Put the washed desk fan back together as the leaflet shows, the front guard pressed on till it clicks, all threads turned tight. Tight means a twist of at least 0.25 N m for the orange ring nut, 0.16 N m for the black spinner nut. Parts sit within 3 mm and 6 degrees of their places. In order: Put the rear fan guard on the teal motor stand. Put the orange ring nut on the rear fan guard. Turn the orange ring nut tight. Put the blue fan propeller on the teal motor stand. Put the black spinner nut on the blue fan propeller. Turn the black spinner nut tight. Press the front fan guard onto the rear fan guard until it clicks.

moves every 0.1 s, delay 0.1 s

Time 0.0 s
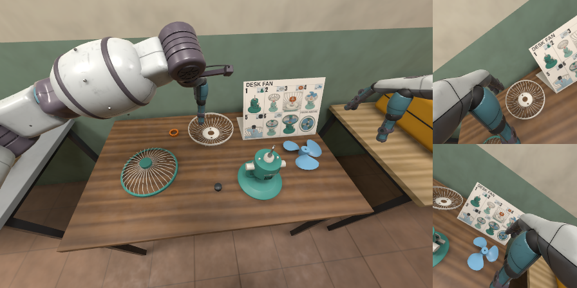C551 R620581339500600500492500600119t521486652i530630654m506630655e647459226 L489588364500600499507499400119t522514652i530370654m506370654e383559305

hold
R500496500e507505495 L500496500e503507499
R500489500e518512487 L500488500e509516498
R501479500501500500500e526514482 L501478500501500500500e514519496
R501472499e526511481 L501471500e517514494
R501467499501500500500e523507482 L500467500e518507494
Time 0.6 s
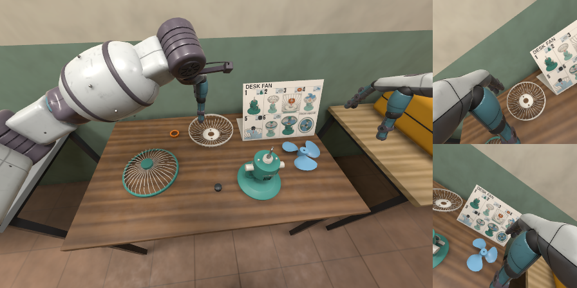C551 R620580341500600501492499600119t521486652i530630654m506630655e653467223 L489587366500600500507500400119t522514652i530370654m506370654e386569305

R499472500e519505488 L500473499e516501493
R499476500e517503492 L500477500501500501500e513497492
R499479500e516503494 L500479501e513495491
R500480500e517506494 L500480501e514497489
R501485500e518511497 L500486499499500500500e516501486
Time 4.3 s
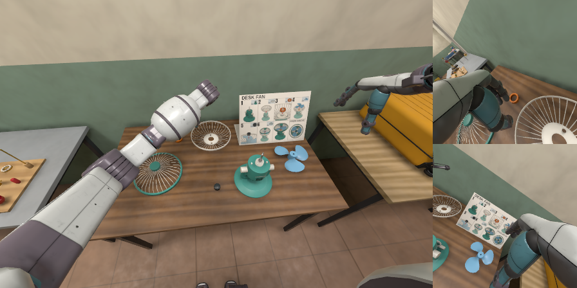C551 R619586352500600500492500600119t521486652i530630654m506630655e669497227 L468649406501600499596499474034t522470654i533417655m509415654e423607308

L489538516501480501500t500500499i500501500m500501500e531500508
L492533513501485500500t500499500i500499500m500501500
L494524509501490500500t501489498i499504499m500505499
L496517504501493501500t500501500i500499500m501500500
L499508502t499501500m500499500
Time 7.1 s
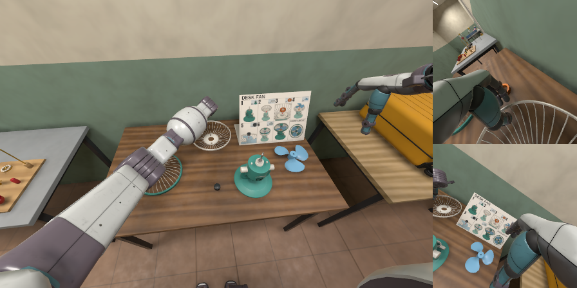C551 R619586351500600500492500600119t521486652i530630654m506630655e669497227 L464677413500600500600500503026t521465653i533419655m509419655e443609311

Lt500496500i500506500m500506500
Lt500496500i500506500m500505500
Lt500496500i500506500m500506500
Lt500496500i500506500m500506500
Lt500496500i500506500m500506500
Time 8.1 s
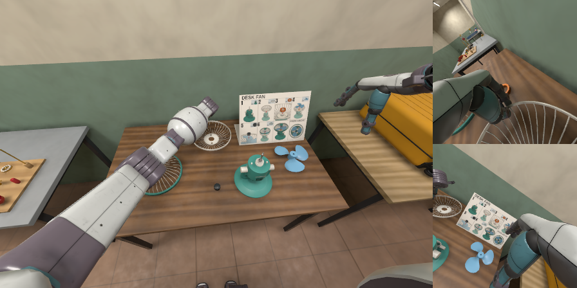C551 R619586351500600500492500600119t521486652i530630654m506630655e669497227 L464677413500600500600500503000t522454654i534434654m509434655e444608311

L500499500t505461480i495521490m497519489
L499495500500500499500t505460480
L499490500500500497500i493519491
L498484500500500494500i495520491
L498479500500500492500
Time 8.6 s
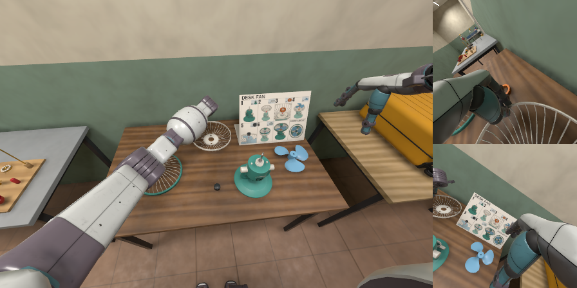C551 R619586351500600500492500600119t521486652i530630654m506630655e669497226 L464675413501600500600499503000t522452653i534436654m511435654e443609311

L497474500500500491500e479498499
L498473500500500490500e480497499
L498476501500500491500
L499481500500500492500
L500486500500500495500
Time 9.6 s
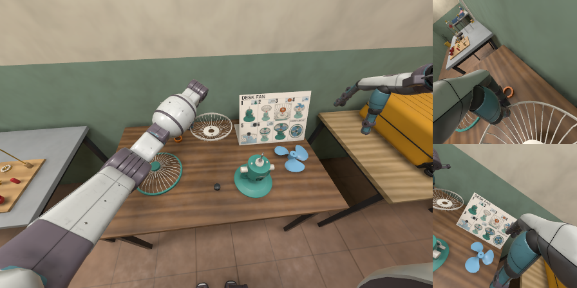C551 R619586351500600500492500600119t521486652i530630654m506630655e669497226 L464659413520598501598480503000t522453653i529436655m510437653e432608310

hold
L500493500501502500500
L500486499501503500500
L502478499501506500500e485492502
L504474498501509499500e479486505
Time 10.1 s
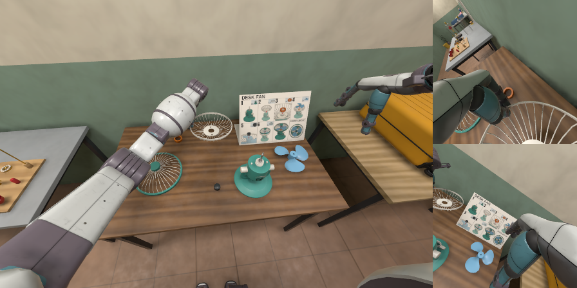C551 R619586351500600500492500600119t521486652i530630654m506630655e669497226 L464657413520598501598480501000t522453653i529436655m510437653e431608310

L506471497501513500500e479486504
L509470496501514499500t505459479i499521490m496517491e484491502
L513472494501515499500e487494500
L515474493501516499500
L518474492501518500500t504459479i497519491
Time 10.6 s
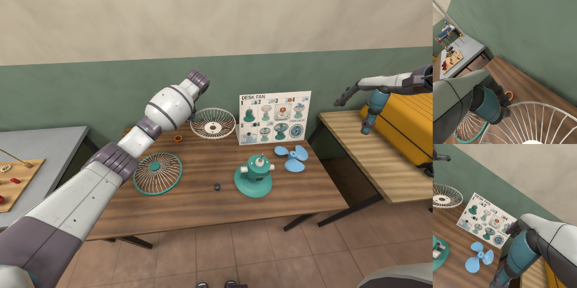C551 R619586351500600500492500600119t521486652i530630654m506630655e669497227 L468644412519598499596481480000t522453653i531436655m511437653e423603311

L520475491501520499500
L523475490501521499500i495516493
L524477490501522499500i493509496m495520489
L527478489501523499500
L529479488501523498500t505458479i495516493m496519489e491493502
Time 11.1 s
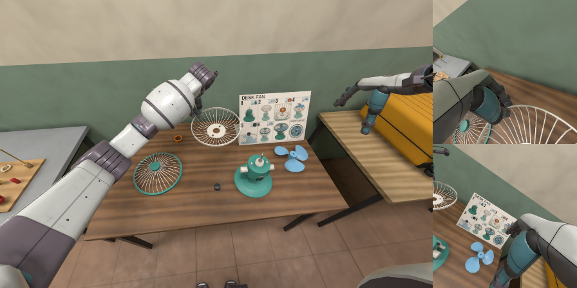C551 R619586352500600500492500600119t521486652i530630654m506630655e669497227 L478631407518598495584482448000t521453653i534437654m511436654e418600311

L529480487501524498500
L529482487501524498500
L530482487500524499500i496519491m498516491
L531482487500524499500
L532483487500524499500i498521490
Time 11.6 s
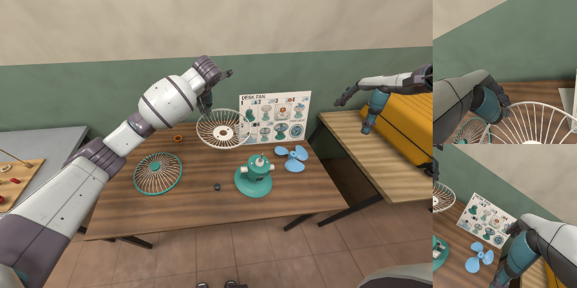C551 R619586351500600500492500600119t521486652i530630654m506630655e669497226 L494621400515598490552483416000t521453653i529436655m510437654e415597313

L533484486500523499500i500521490m496517491e502492505
L534483485499523499500
L536481484499523498500
L538482483499523499500t504458478i497518491m498516490
L540481483499521499500
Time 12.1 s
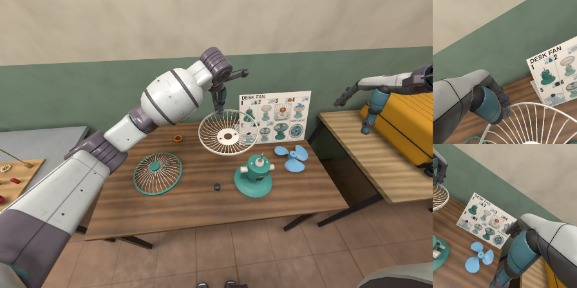C551 R619586351500600500492500600119t521486652i530630654m506630655e669497227 L509613393510598485518483403000t522453653i532437654m509436654e417593315

L541481483499516499500
L541482482499510499500i500523490m500513493e521488512
L542484481499505499500t505459479i500525488e517474516
L541484481i499524489m502511495e513462519
L537488483t503459479i496518492m505510496e516469516
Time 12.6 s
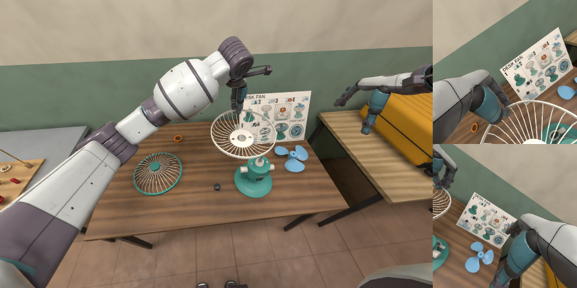C551 R619586351500600500492500600119t521486652i530630654m506630655e669497226 L529605383507598483494483402000t522453653i533436655m503438653e426587321

L532494485i496515493m504512494
L527499487i497518492m501516491
L523501490i498520491m498517490
L520507491t502459479i495515494m500516491
L516512493
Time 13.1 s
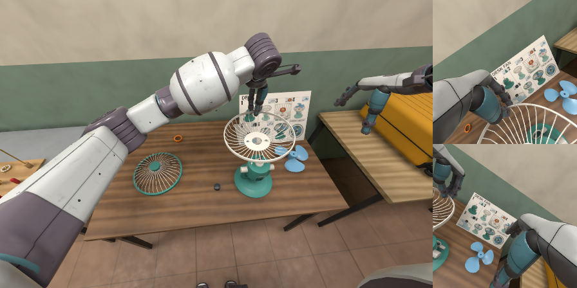C551 R619586351500600500492500600119t521486652i530630654m506630655e669497226 L546602376507598483494483402000t521453653i535436655m507436654e436580325

L512515494i495516493m497518490
L507516497i494515493m495519489
L503515498
L501511499
L500506499t504459479i495516493m499517490
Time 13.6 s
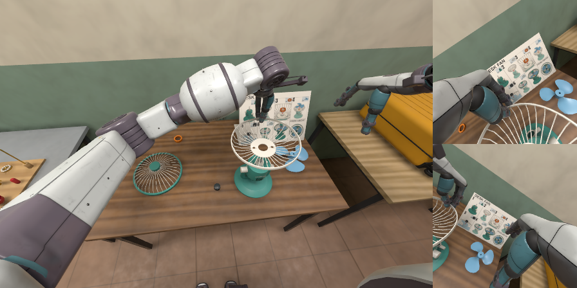C551 R619586351500600500492500600119t521486652i530630654m506630655e669497226 L551609374507598482494483402000t521452653i535436655m508435654e439584324

hold
L500500500
Lm502515492
hold
Lm499517491
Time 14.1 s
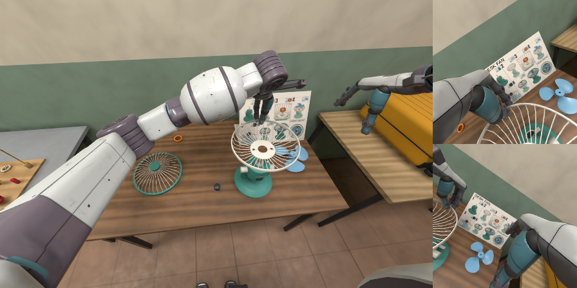C551 R619586351500600500492500600119t521486652i530630654m506630655e669497226 L551611374508598483494483402000t522452653i536437655m511435654e439585324

Li494515493m495520489
hold
L500500500499500501500
Lt505459479i494516493m499517491
hold
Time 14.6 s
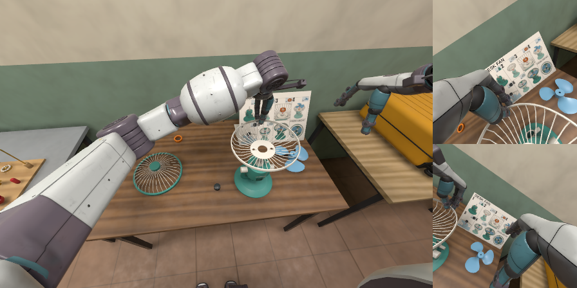C551 R619586351500600500492500600119t521486652i530630654m506630655e669497226 L551611374507598482494483402000t521452653i535436655m507435654e439585324

hold
L500501500500499501500i495518492m496518490
L500501499500497502500
L500502499500496503500i497520491
L500502499500496504500i498523489m500515492e505491504
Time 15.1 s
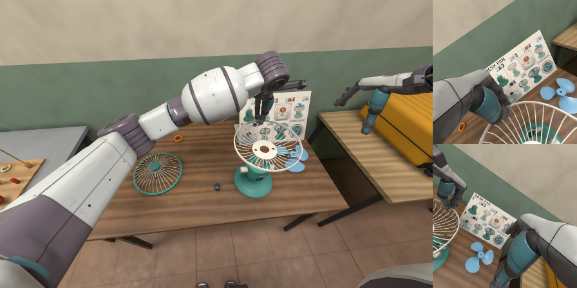C551 R619586351500600500492500600119t521486652i530630654m506630655e669497226 L551611373506598483497483402000t521452653i529434655m507437654e441584324

L500502499500495505500i501525488m501512494e505486506
L500501500500495505500e505483506
L500502500500495504500t502459478i496519491m501513492e505485506
L499503500500496503500i496517492m498516490
L499506499500497502500
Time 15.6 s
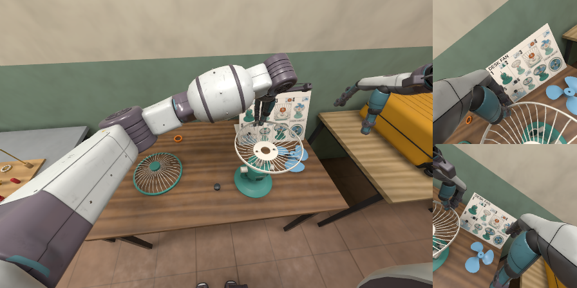C551 R619586351500600500492500600119t521486652i530630654m506630655e669497227 L550612373500599484505484401000t523453653i533436655m511436654e442579326

L500510499t500459479m495517490
L500516500499500501500e501504498
L500521500499500501500e499506497
L500522501e499508497
L500523499e498511496
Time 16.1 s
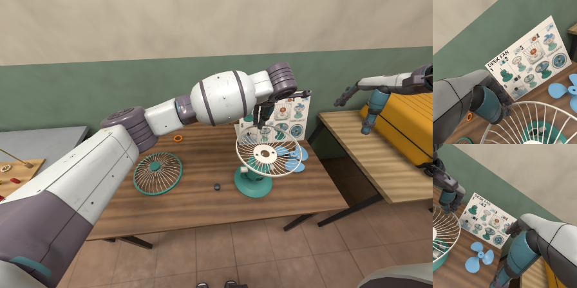C551 R619586351500600500492500600119t521486652i530630654m506630655e669497227 L550619373498599484508484402000t523452653i534436655m509436654e443580326

L500519500m498516491
L500513500
L500510500
L500506500m502513493
hold
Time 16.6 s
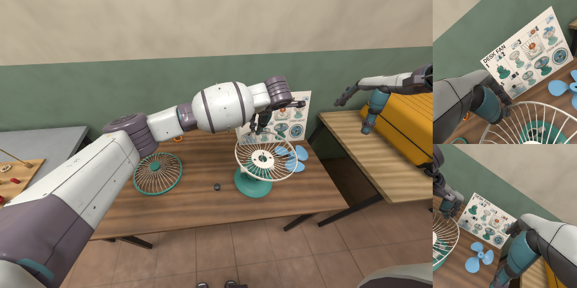C551 R619586351500600500492500600119t521486652i530630654m506630655e669497226 L550628373498599484508484402000t522452653i533435655m504437654e443584324

hold
hold
hold
hold
Lt500460479i495519491
hold
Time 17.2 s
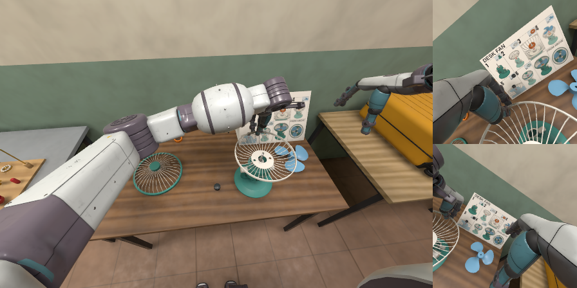C551 R619586351500600500492500600119t521486652i530630654m506630655e669497226 L550628373498599484508484402000t522452653i533435655m504436654e443584324

Li498522490m503514493
Li502527487m503513494
hold
Lt500460479i497521490m497516491
Li496516493m497518490
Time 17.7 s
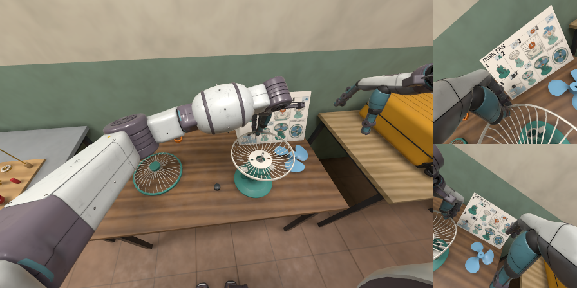C551 R619586351500600500492500600119t521486652i530630654m506630655e669497226 L550628373498599484508484402000t520452653i533438654m510434655e443584324

Li496513494m497519489
L500499500500501499500
L500499499500502499500t504460480i496516493
L500499499500504499500
L500499499500505499500
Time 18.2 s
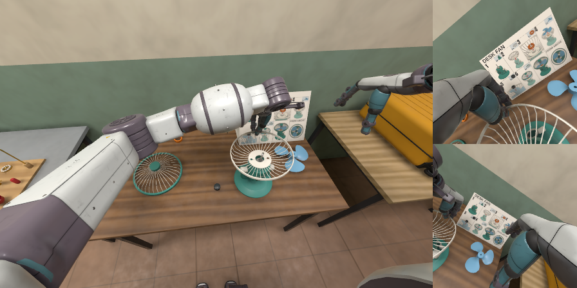C551 R619586351500600500492500600119t521486652i530630654m506630655e669497226 L550628373499599485506485401000t518452652i532436655m507434655e442584324

L500498499500506498500i496518491m500518490
L500498499500506498500
L500499499500505499500t505461480i499521490
L500499500500504499500t506460480i502524489m498518490
L500499500500503499500i501522489m497519489
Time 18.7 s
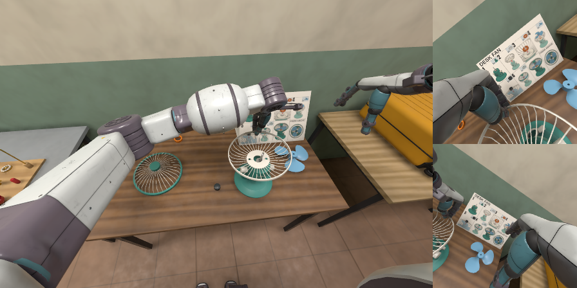C551 R619586351500600500492500600119t521486652i530630654m506630655e669497226 L550627373499599486496486401000t518452652i531437654m509434655e439585324

L499499500500502499500i498518492
Li497516493
Li495513494
Lt506460480i493507497m496521488
Lt508461480i494508496m496522487
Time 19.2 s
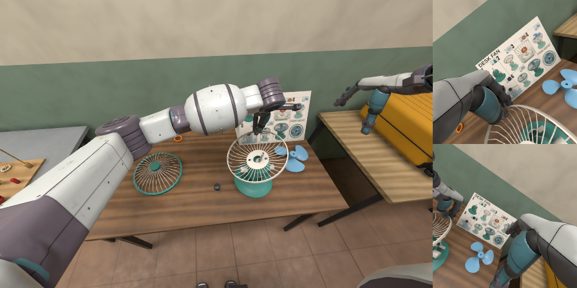C551 R619586351500600500492500600119t521486652i530630654m506630655e669497226 L550627373500599486494486401000t517451652i536439654m511433655e438585324

Li495512494
Li495516492m498521488
hold
hold
Lt509461480
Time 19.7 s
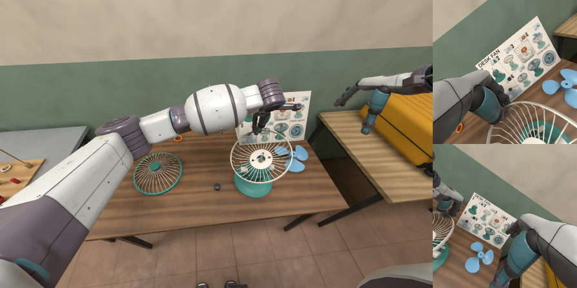C551 R619586351500600500492500600119t521486652i530630654m506630655e669497226 L550627373500599486494486401000t517451652i533437654m509433655e438585324

hold
hold
L501499500499500501500t510461480i497517492
L501500500499500503500
L502500500498499504500t510461480i495514494m498522488
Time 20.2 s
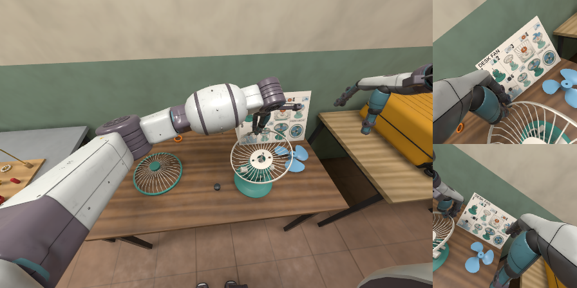C551 R619586351500600500492500600119t521486652i530630654m506630655e669497226 L550627373499599486494486401000t518451652i538439653m509433655e438585324

L502501500498499505500i493509496
L502501501498498507500
L503501501498498508500t511461480i493514494m499521489
L503501500497498508500i493517492m500520489
L503501500497498509500e519489505
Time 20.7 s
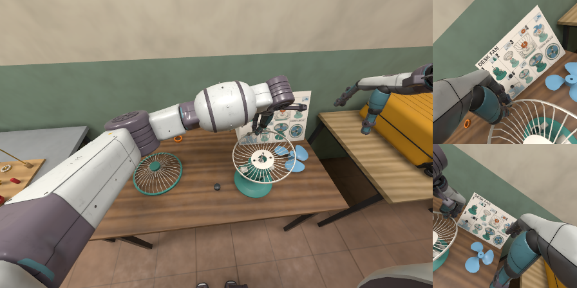C551 R619586351500600500492500600119t521486652i530630654m506630655e669497226 L551628373489598483499483401000t519451652i535436655m508434655e444582325

L502502500498498509500i495519491m498521488
L503501501498498509500i498521490m499520489
L503502500498497508500e519487504
L503501500498497508500m497521488e519483505
L502501500498498508500i494514494m496522487e516482505
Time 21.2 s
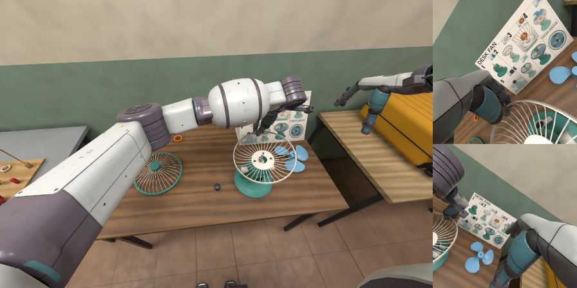C551 R619586351500600500492500600119t521486652i530630654m506630655e669497226 L551629373474594479506479402000t521451652i536439654m511434655e456575328

L502500500498498507500e515484504
L501500500499498506500e512485503
L501499501499499504500i496519491m498520489e510485502
L501500501499499503500e507486502
L501500501i495517492e505488502
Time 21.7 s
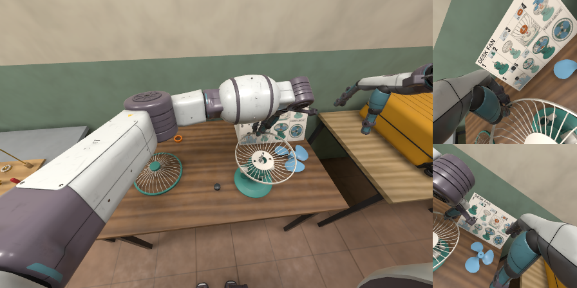C551 R619586351500600500492500600119t521486652i530630654m506630655e669497227 L551629373466591476510478403000t522451652i537438654m508435654e461569329

Li492511494e502494502
Li493513494
Li495517492
hold
L501499500500499500500
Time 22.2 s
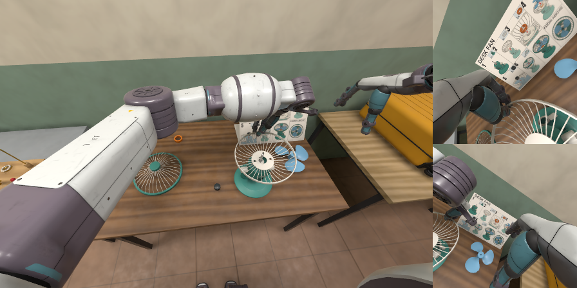C551 R619586351500600500492500600119t521486652i530630654m506630655e669497226 L552629373465591476510478403000t522451652i536438654m508435654e462566330

L501500500i494515493
hold
L500500500
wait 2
L500500500499500500500
L500500500498500501500
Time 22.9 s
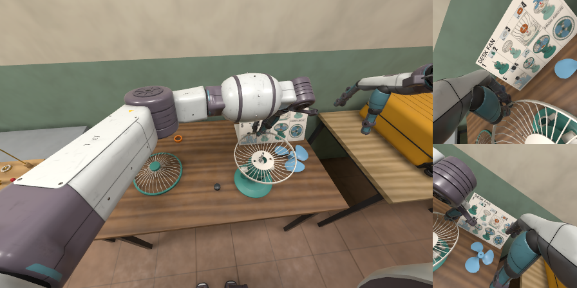C551 R619586351500600500492500600119t521486652i530630654m506630655e669497226 L552629373465591476511479403000t523451652i537438654m508435654e462566330

L499501500497500502500
L498501500497500502500
L498501500497500502500
L498501500497500503500
L498501500497500503500
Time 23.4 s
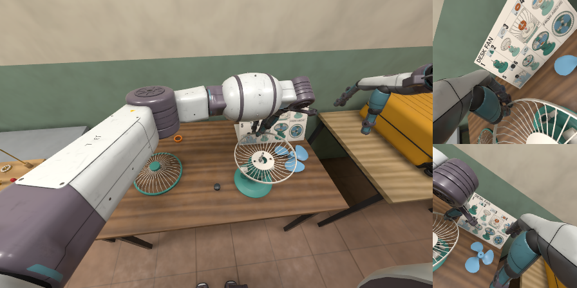C551 R619586351500600500492500600119t521486652i530630654m506630655e669497226 L551630373462589473511476404000t523451652i537438654m508435654e463566330

L498501500497500502500i492516493
L498501500498500501500
hold
L499500501499500501500
hold
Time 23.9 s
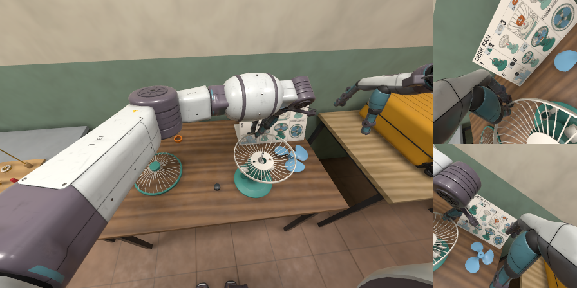C551 R619586351500600500492500600119t521486652i530630654m506630655e669497226 L550630372459587471511473404000t524451652i539438654m508436654e465566330

Li490516491
hold
hold
hold
hold
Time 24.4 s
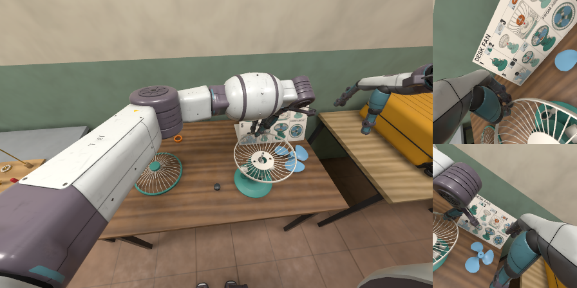C551 R619586351500600500492500600119t521486652i530630654m506630655e669497226 L550630373459586470512473405000t524451652i538439653m508436654e465565330

L501500500
L501501500499501500500
L501502500499502501500
L500502500500502502500
L501502500500502502500i491517492
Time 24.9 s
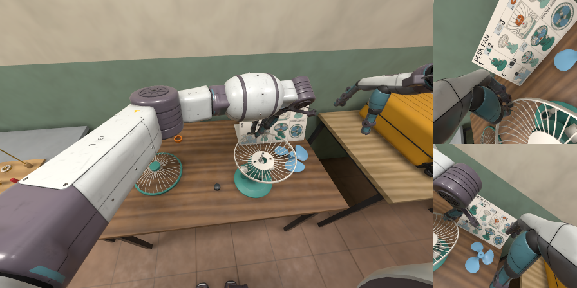C551 R619586351500600500492500600119t521486652i530630654m506630655e669497226 L550631373458586470511472405000t524451652i538439653m508436654e466565330

L501501500499502502500
L501502500
L501503500500501501500
L501505500
L501505500
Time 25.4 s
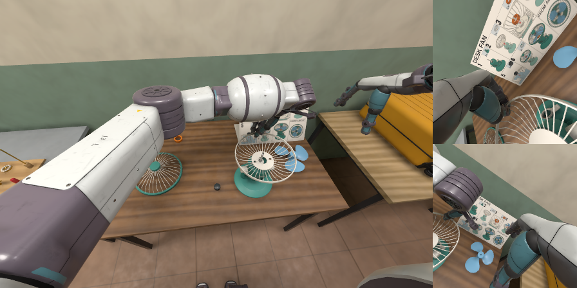C551 R619586351500600500492500600119t521486652i530630654m506630655e669497227 L550632373454584471508472404000t523450652i529436654m508436654e467565330

L500506500
L500507500
L500507499t505463480i499521490
L500507499
L500506500
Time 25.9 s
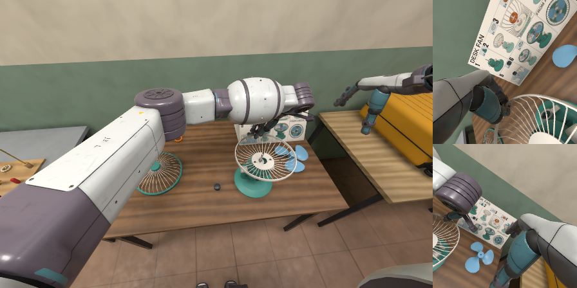C551 R619586351500600500492500600119t521486652i530630654m506630655e669497227 L550635373454584472508472404000t523450652i531436655m508435654e468567329

L500506500
L501504499
L501503499t504464482m498521488
hold
hold
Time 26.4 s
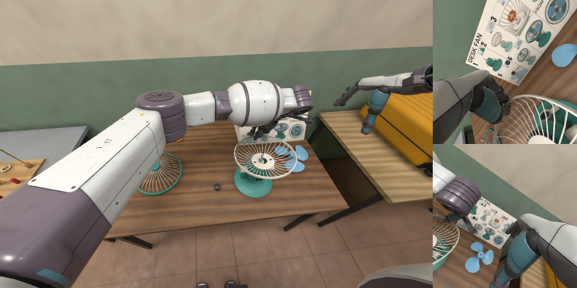C551 R619586351500600500492500600119t521486652i530630654m506630655e669497226 L550637373454584471508472404000t523449652i532436654m509434655e468568329

L500501499
hold
hold
Li496519491m497521487
hold
hold
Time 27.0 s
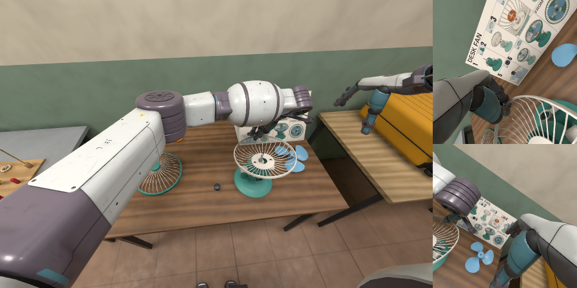C551 R619586351500600500492500600119t521486652i530630654m506630655e669497226 L550637373454584471508472404000t523450652i537439654m509434655e468568329

L500499500t503464481i491513494m498522486
L500497500
L500494500i492515493
L500492500i496519491
L500491501e499492502
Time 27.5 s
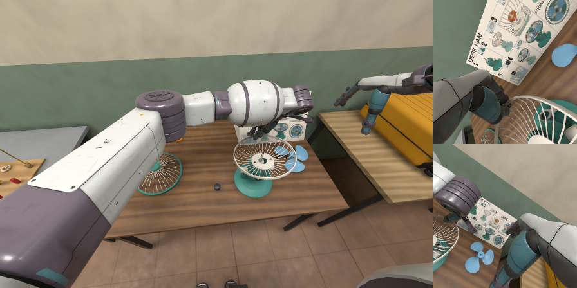C551 R619586351500600500492500600119t521486652i530630654m506630655e669497226 L550636373454584472508472404000t521449652i530436655m508434655e468567329

L500491500
L500491500
L501493500
L500495501
L500497500
